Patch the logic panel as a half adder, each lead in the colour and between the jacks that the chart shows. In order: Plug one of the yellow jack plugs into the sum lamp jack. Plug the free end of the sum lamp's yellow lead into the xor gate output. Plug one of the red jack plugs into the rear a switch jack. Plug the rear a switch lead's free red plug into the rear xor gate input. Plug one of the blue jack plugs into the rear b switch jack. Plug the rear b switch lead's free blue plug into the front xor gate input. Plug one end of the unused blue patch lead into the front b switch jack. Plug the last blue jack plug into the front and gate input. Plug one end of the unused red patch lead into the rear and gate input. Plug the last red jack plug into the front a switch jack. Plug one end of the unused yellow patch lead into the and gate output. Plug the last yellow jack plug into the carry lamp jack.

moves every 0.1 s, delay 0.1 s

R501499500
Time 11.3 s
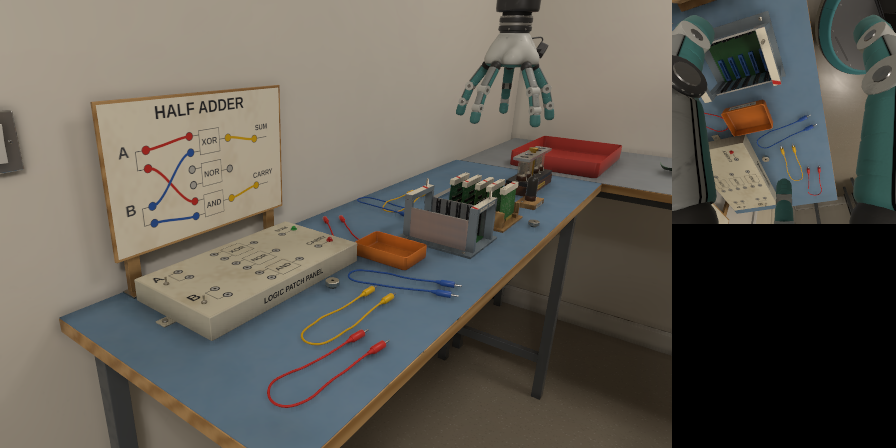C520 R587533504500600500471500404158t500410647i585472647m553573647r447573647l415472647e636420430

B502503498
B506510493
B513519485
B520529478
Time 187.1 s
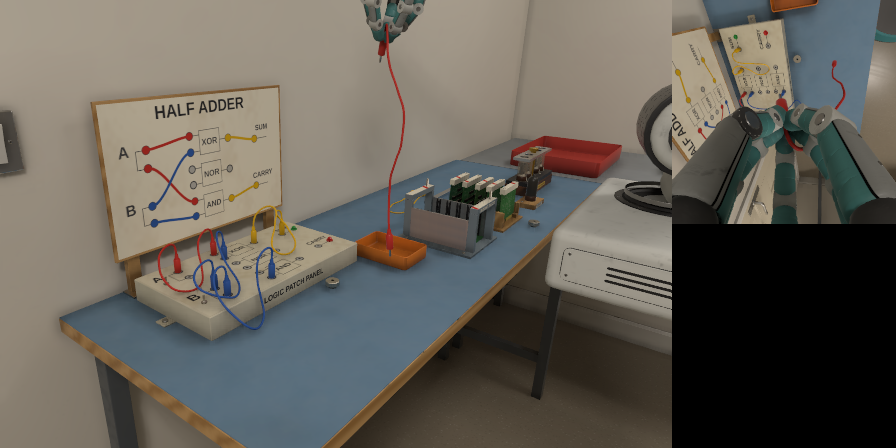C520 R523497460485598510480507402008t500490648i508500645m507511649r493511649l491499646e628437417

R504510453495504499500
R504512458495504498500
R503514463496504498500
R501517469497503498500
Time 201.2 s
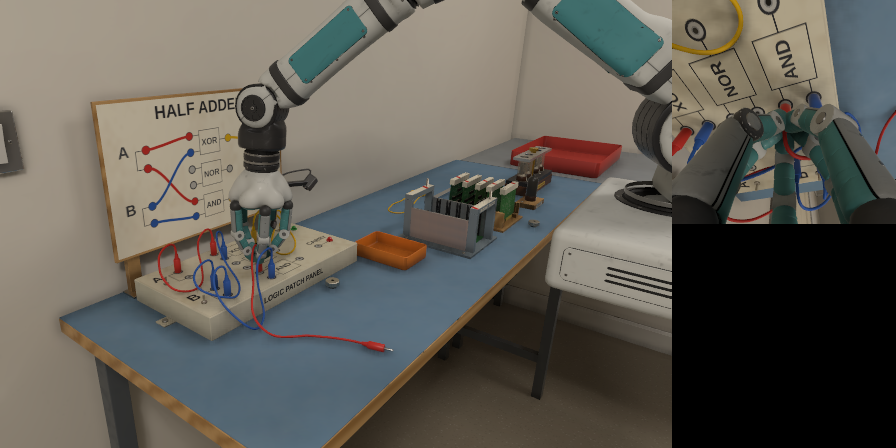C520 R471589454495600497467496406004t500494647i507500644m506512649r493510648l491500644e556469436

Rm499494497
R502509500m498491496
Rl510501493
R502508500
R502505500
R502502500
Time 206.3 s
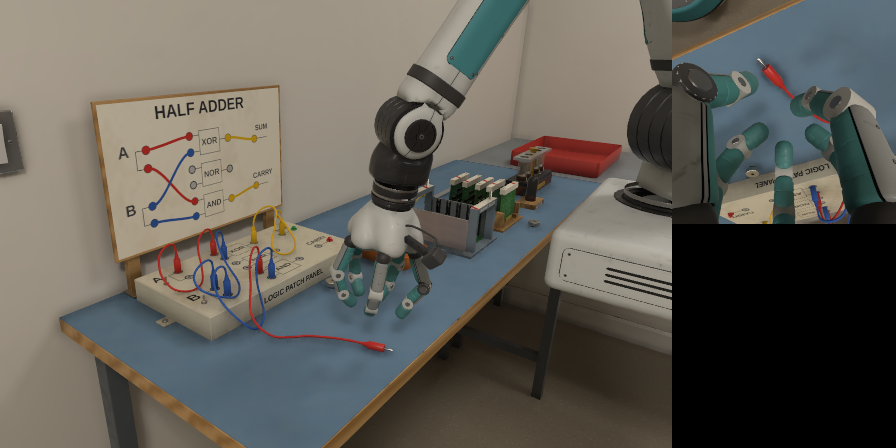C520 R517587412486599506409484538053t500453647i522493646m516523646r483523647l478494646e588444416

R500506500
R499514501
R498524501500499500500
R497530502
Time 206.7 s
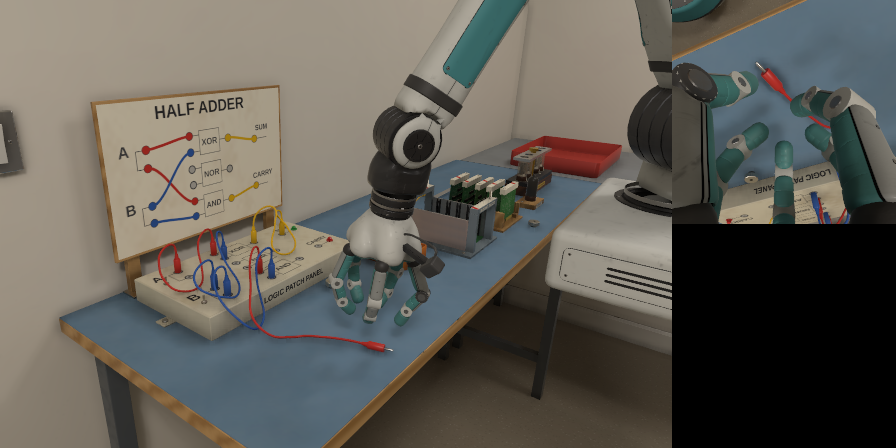C520 R516593412486599506409485537053t500453647i522493646m516523646r483523647l478494646e582447415

R497528502500499500500
R499520502
R500511501
R501506501
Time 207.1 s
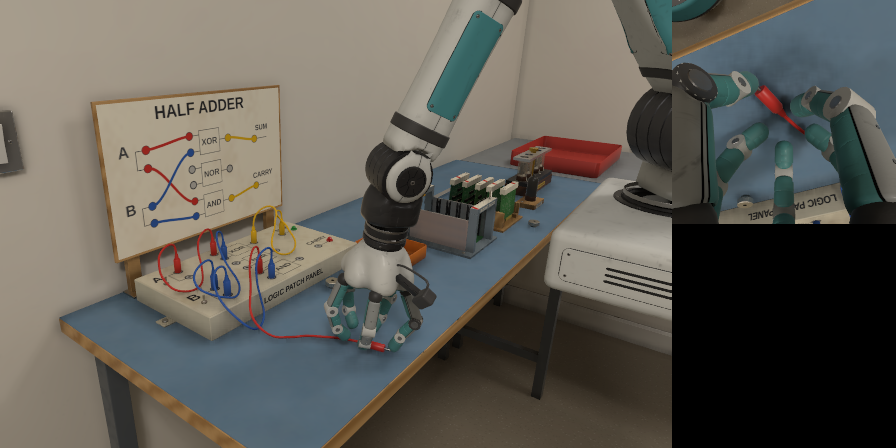C520 R515602413486599506408485537053t500453647i522493646m516523646r483523647l478494646e574451414

R500502500t500500499
hold
hold
hold
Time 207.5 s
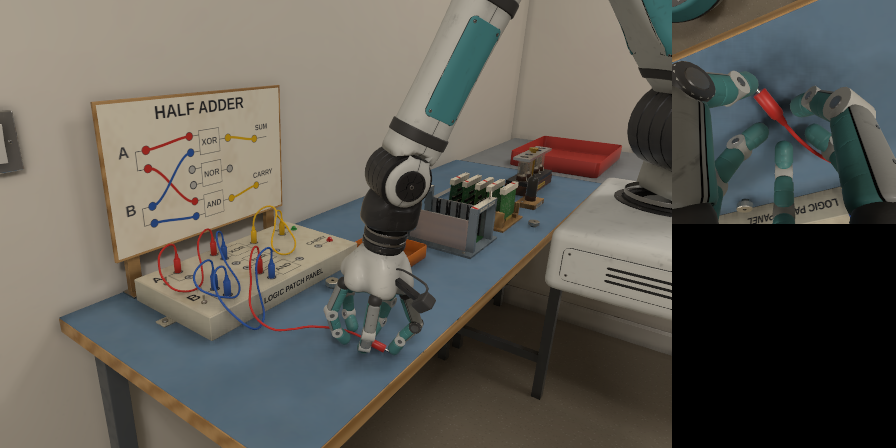C520 R515603412486599506408485537053t500453646i522493646m516523646r483523647l478494646e573452414

Rt500501501
Rt500502502
hold
Rt500502502
Rt500501501i491503500l510502500
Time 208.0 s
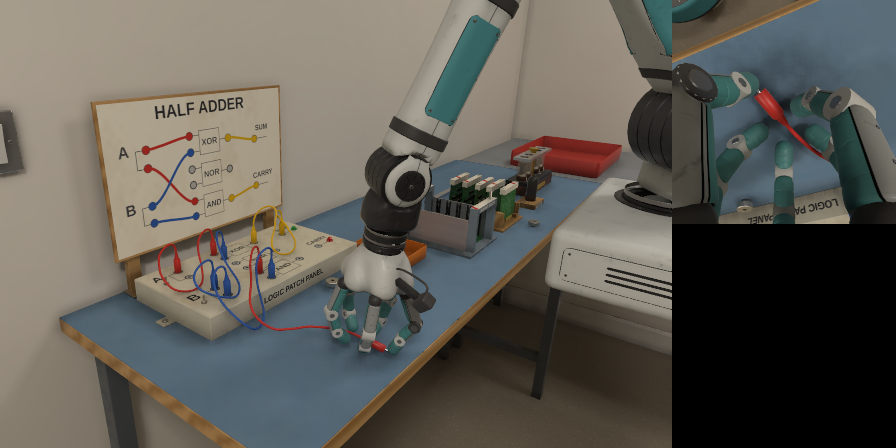C520 R515603412487599506408485537052t500454647i522493646m516523646r483523647l478494646e573452414

Rt500499500
R500501501t500498499i491503500l509503500
Rt500497498i490503498l510503498
Rt500497498i492503498
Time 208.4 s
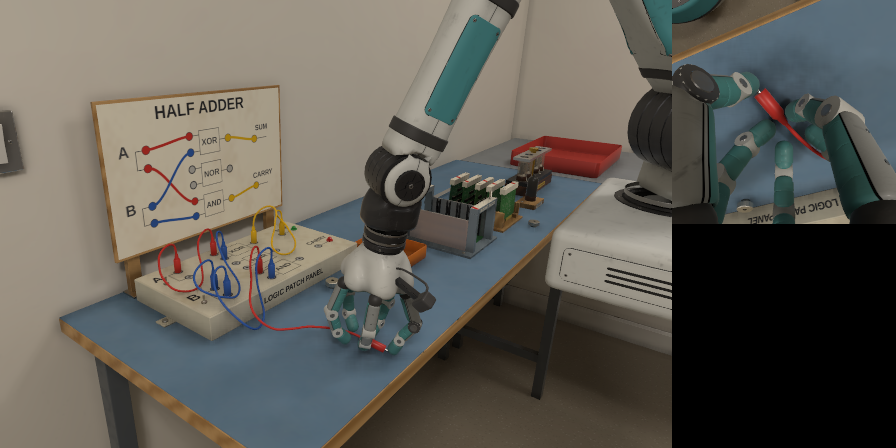C520 R515603412487599505408486537053t500454647i513496647m516523646r483523647l487496647e573452414

hold
Rt500499500i493502498l505502499
Rt500501501i490503496l508503497
Rt500503502i488504495l512504495
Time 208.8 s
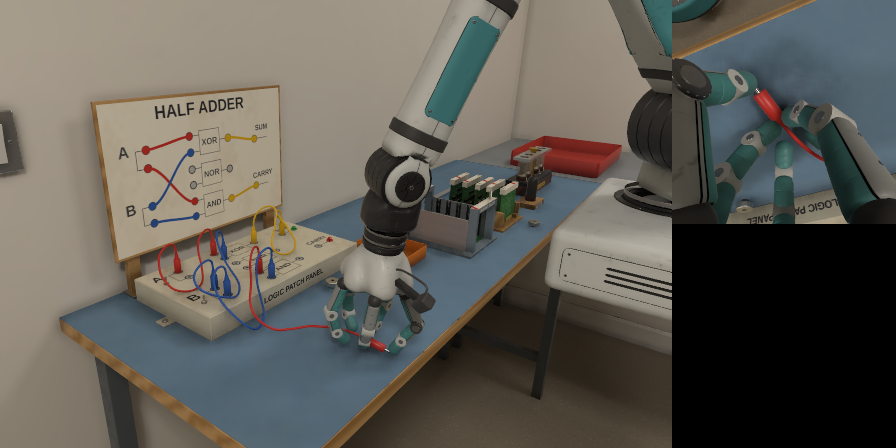C520 R515603413486599506408485537054t500452645i509497647m516523646r483523647l491497647e573452414

Rt500504503i486504493l514504493
Rt500505503i484503491l516503491
Ri482502488l518502488
hold
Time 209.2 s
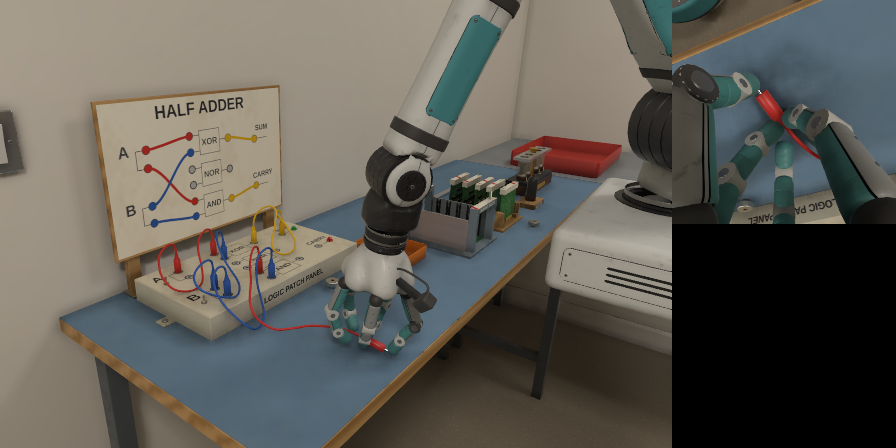C520 R515603412487599506408485537051t500456648i509499648m516523646r483523647l492499647e573452414

hold
R500495501
R500488501
R501480500t500496498i497498498l503498498
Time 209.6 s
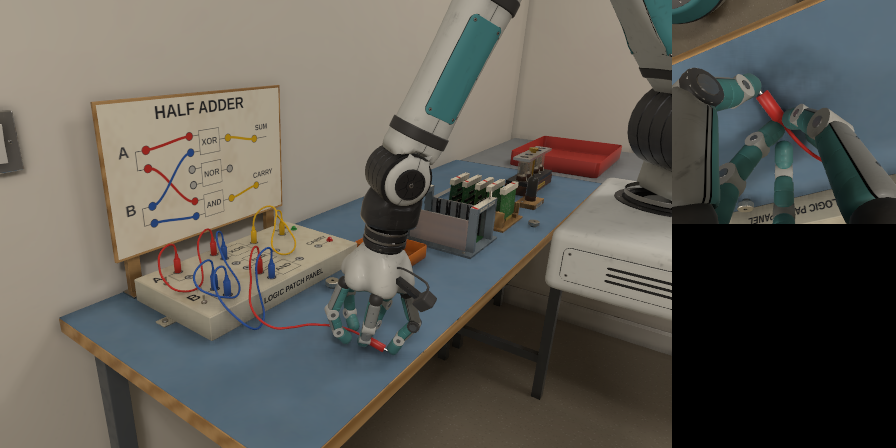C520 R515601412486599506408485537050t500458649i508499647m516523646r483523647l492500647e575451415

R503475500i495497496l505497496
R503477500i493496495l507496495
R503483500i489497493l509496493
R502491500i487499492l512499493
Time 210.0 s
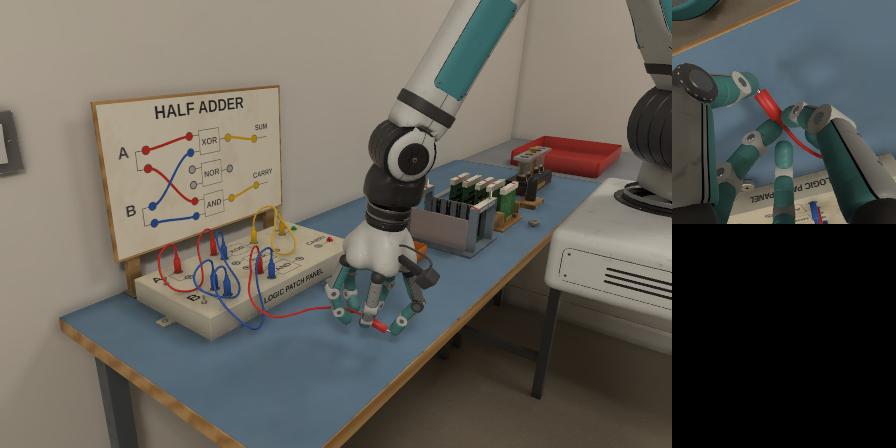C520 R515592412486599506408484537053t500453647i509496646m516523646r483523647l491496646e583446415

R501496500i484503491l514502492
hold
R501499500
hold
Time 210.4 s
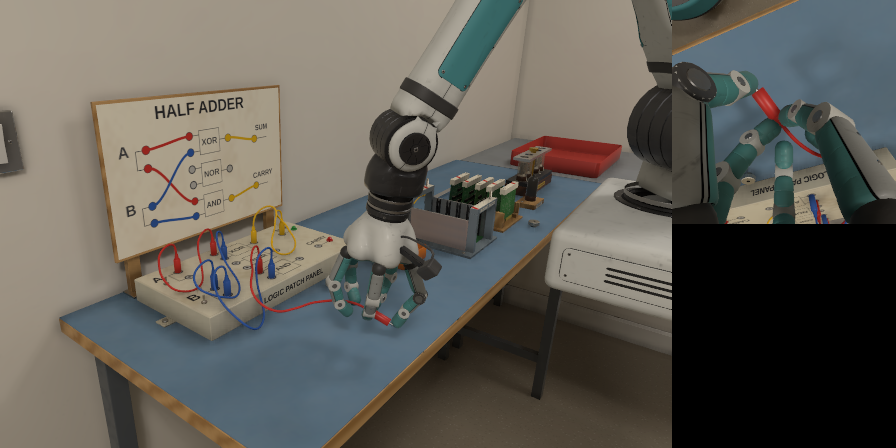C520 R515591412486599506408485537053t500453647i508496646m516523646r483523647l491496646e583446415

hold
Rt500520501i487506490m495492501r506492501l516506489
Rt500514505i486507490
Rt500515504i486505490m495492501r506492501
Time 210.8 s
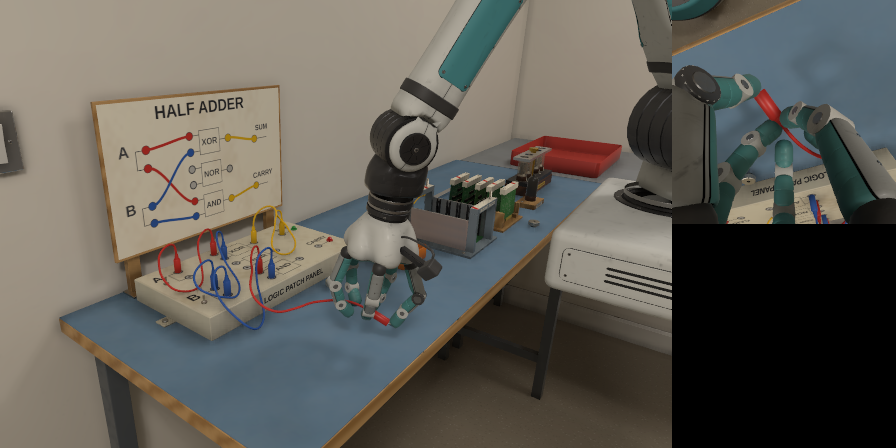C520 R516591412486599506408485537039t500464649i508500645m514519648r486519648l491500645e583446415

Rt500517501i486500492m494492500r506492500l515500491
Rt500518499m494492500r506492500l515499491
Rt500519498m494492499r506491499
Rt500522493i486501491m495493498r505493498
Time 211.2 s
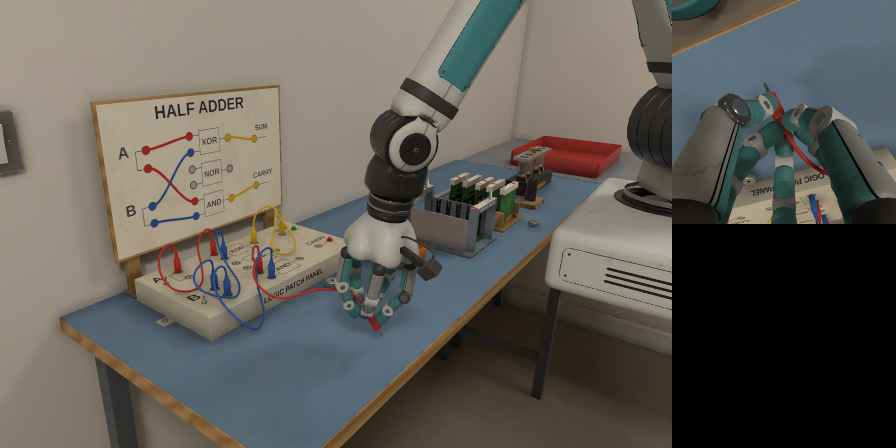C520 R516591412486599506408485537017t500480651i508500646m508512649r492512649l492500645e583446415

Rt500529486
hold
hold
hold
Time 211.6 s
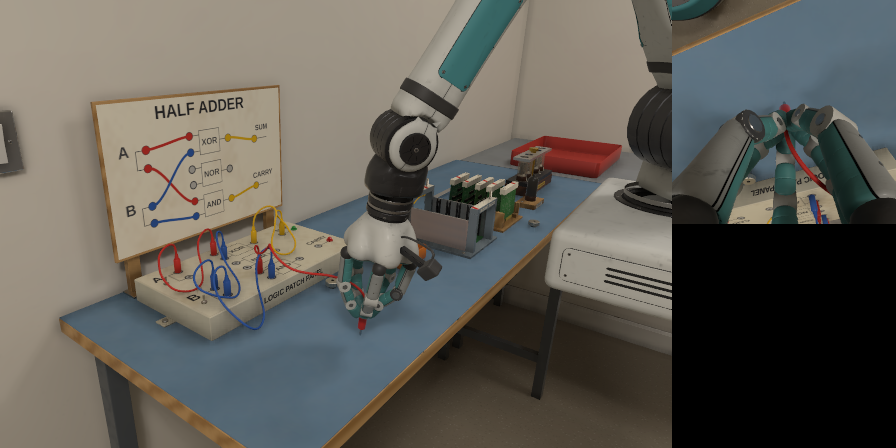C520 R516591412486599506408485537006t500495646i508501645m507512649r493512649l492501644e583446415

hold
hold
hold
Rt500499499m499496497r501496497
Rt500509490
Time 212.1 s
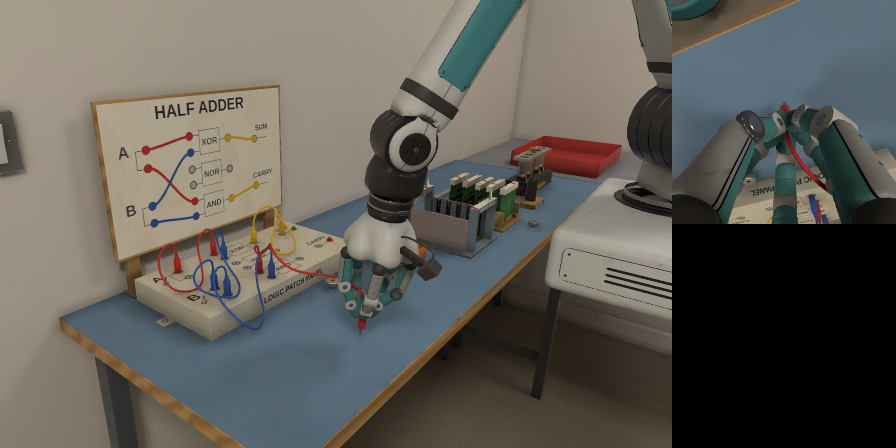C520 R516591412486599506408485537006t500495646i508501645m507512649r493512649l492501644e583446415

hold
Rt500510491m499496498
Rt500509492l514499492
Rt500508492i485501491
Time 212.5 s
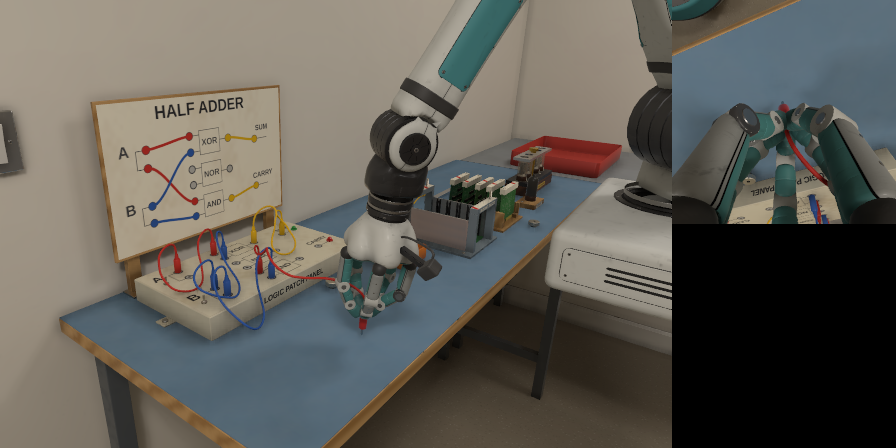C520 R516591412486599506408485537007t500494644i509500645m507512648r493512648l493501644e583446415

hold
hold
hold
hold
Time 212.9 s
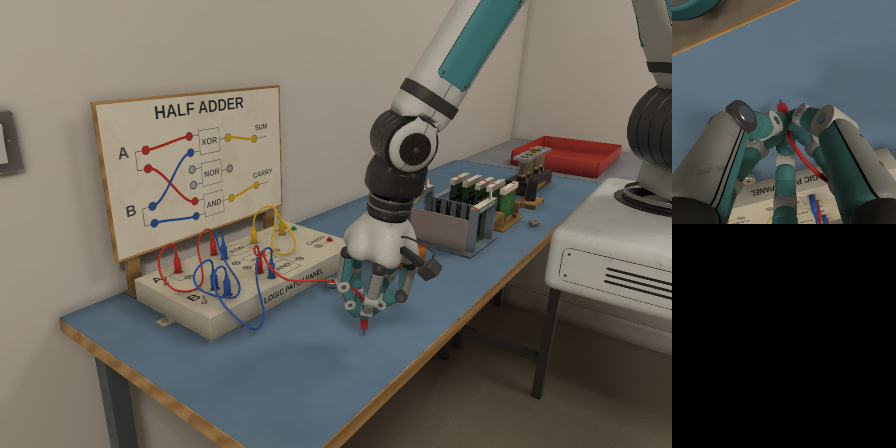C520 R516591412486599506408485537007t500495642i509500645m508512648r493513648l493501644e583446415

hold
hold
hold
hold
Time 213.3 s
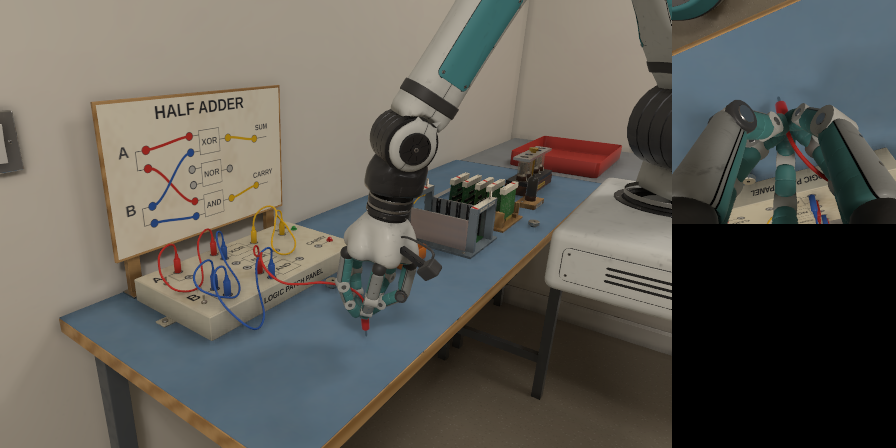C520 R516591412486599506408485537006t500495641i509500645m507512648r493513648l492501644e583446415

Rm498496498r501496498
Rm497493497r502493497
Rm496490495r503490495
Rm495488494r503487494
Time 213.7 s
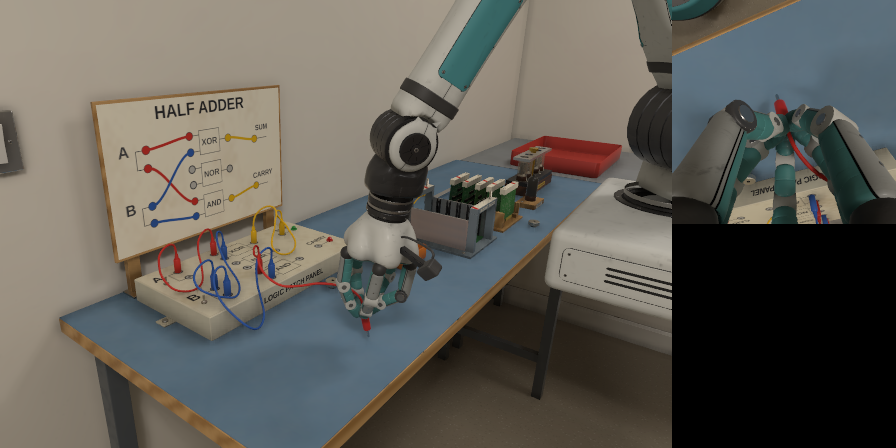C520 R516591412486599506408485537004t500496640i508501645m507511648r493511648l492501644e583446415

R500497501500499500500m494487492r504486493
R497492502500498499500m493487492r505485493
R493484505499496497500m492487491r506485492
R488475508499493496500
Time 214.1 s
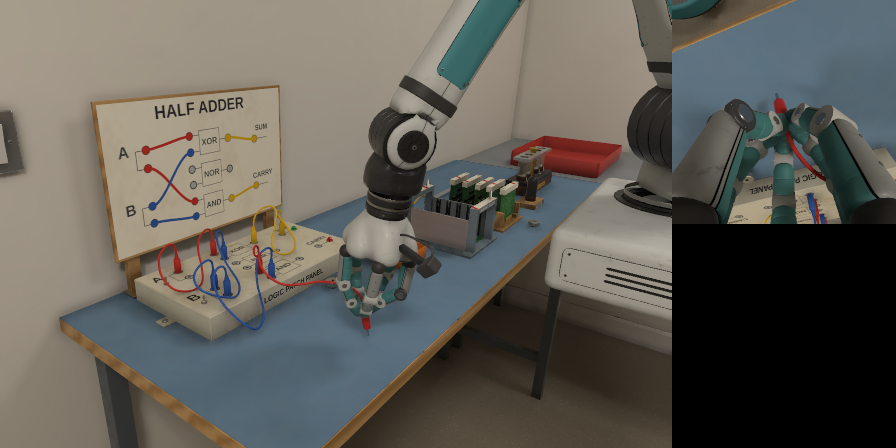C520 R515589413487599505407486535001t500495641i508498645m507508647r493507647l492499645e584445416

R482466511499491495500m499501499r501502499
R476459514498488494500r502504498
R469459517498485494500m498502499r502506499
R462466521498483495500m497499498r504503497
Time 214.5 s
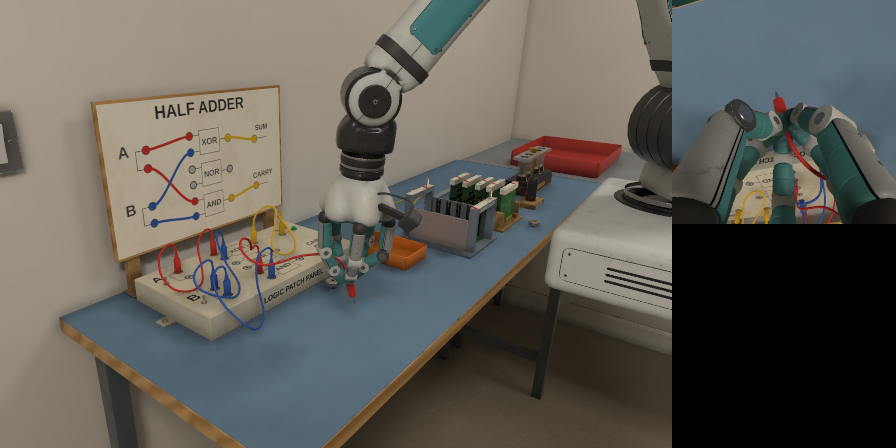C520 R506574418494600501402494520003t500496641i508500645m507510647r493510647l492500645e586445419

R455475523497482498500m496496497r504499498
R449485525496481501500m495493496r504494498
R445492527497480504500
R443497528497480505500
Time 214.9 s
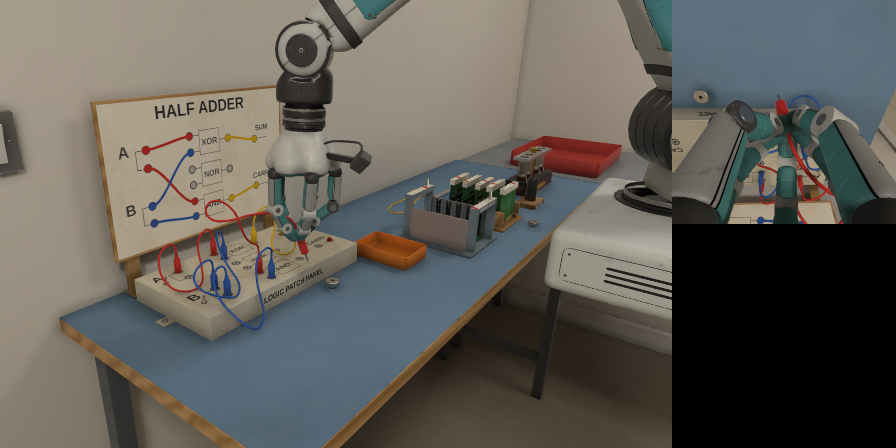C520 R485565427497600496400496493003t500496640i508501645m506511647r495512647l492501645e573452424

R443498528497480506500m499497499r499495500
R444499529498480507500m499495499r498492499
R446501528498480507500m499493498r498490498
R451505527498482507500m498491497r500488496
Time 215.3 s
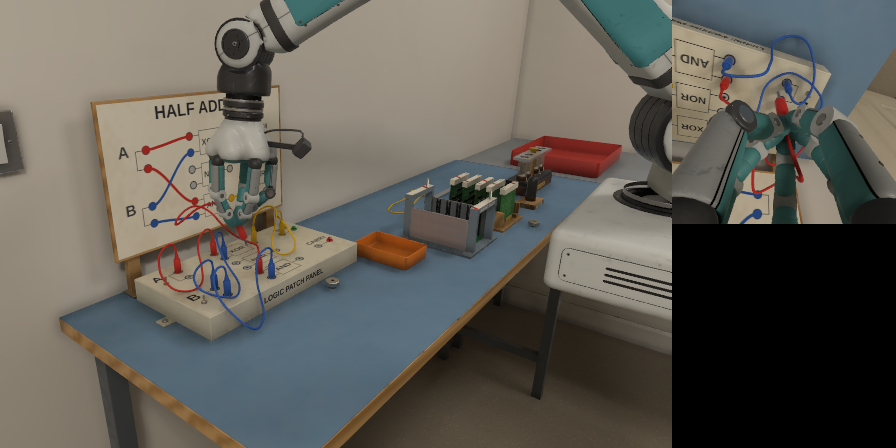C520 R460565439491599490407488465003t500496640i508501645m507510648r493510648l491501645e557466431

R459510524498485507500m498495498r501488494
R470516518498489506500m499497498r502492495
R481521512499493505500m499498498r502497497
R491522506499496503500r502499498
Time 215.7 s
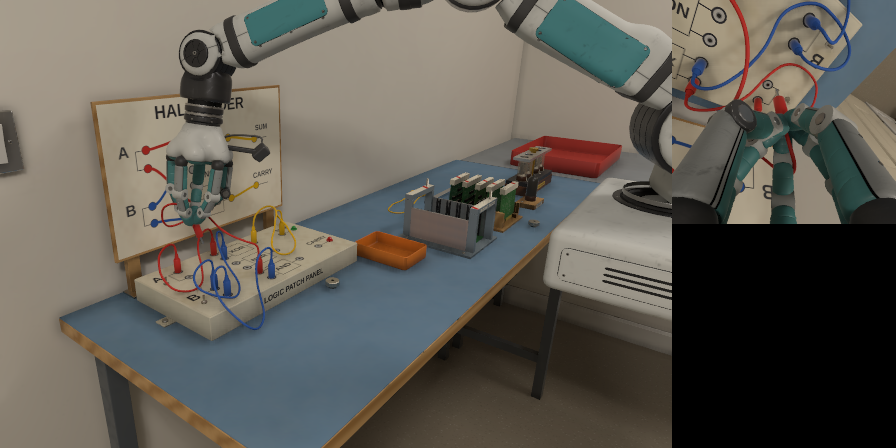C520 R444571448487598484417480447003t500495641i508500645m506511649r492509648l491499645e547481437

R497519503r502499499
R500513501500500501500
R501507501r503497498
R502502500r505495497
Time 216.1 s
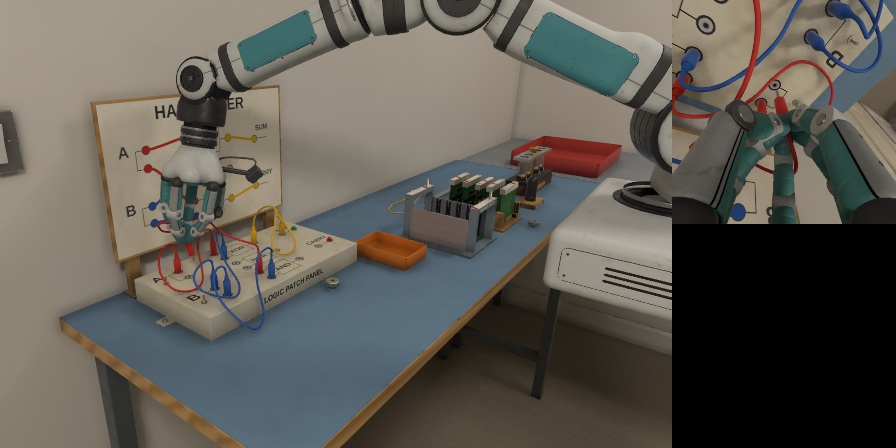C520 R442578449485597483419478445004t500496640i509501645m506511648r492510648l491500645e546485438

Rr506494496
Rr507492495
Rr507491493
Rm499495498r504494496
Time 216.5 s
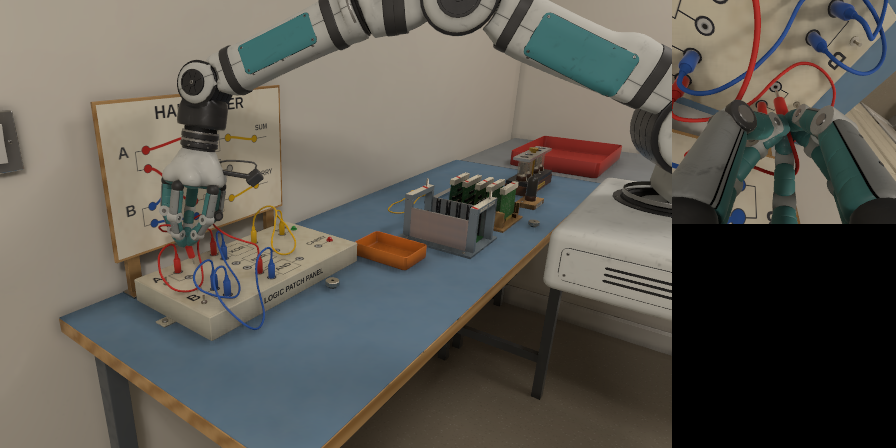C520 R442579449485597483419478446003t500496640i509501645m507511648r494510648l491500645e546485438

Rm498493497r501496498
Rm497491496r501497499
Rm496489495r501495498
Rm496488493r503494497
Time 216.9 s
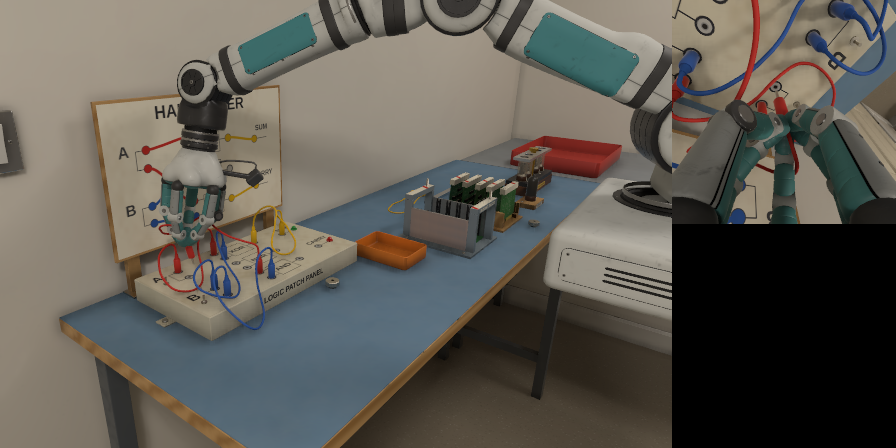C520 R442579449485597483419478446002t500496640i509501645m507510648r493510648l491500645e546485438

R504501500499500504500m496487492r504493496
R508504501497500510500r503495496
R511505502496501514500m495488492r504495496
R511507502496501516500r504495495
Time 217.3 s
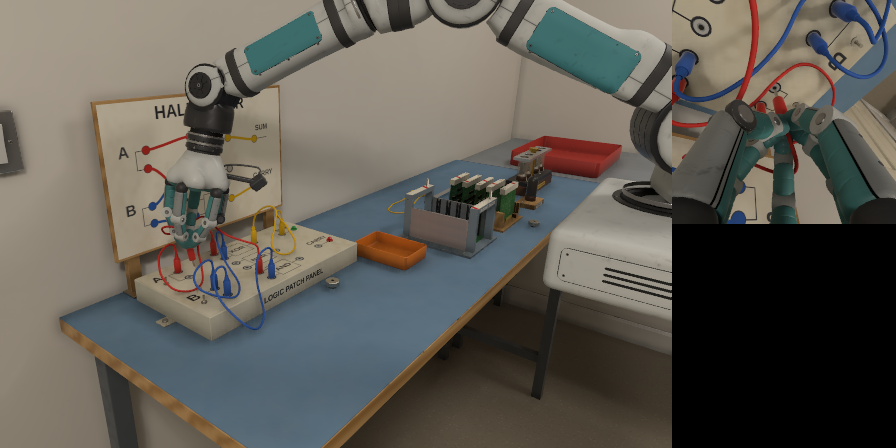C520 R443580449476595480421469446001t500495641i509500645m507508647r493509647l492499645e550478439

R506507501498501512500r504495496
R501505501m494489491
R499502500r505495497
Rm493489491r505494497
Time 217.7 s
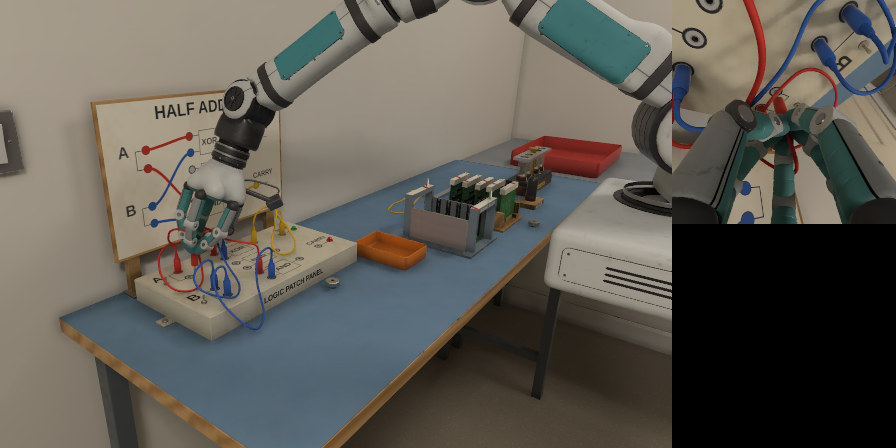C520 R444583449464591478426458448001t500495641i509500645m507509647r493509647l492500645e552475439

R501498500m492488492r506493497
hold
Rm491487493r507493496
hold
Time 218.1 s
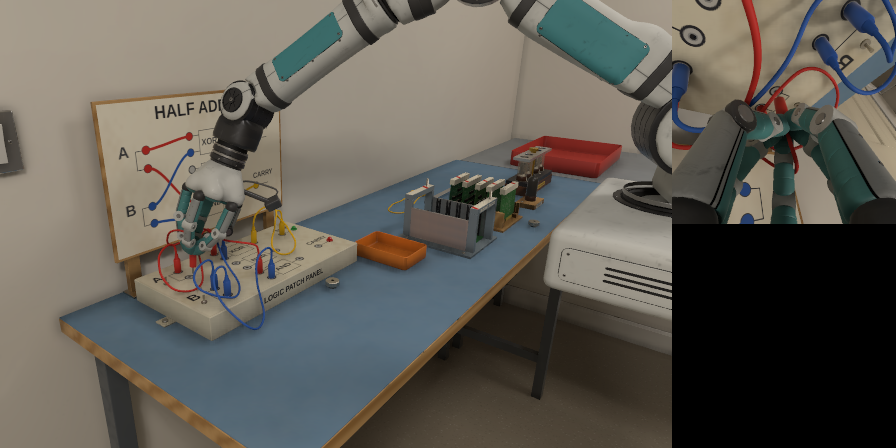C520 R444583449464591478426458448001t500495641i509499646m507508647r494508647l492499645e552475439

Ri486502491m499500500r501500498
Rm498501499r500502498
R501499500m498502498r500504499
R500500500i485501491m497500497r501501498
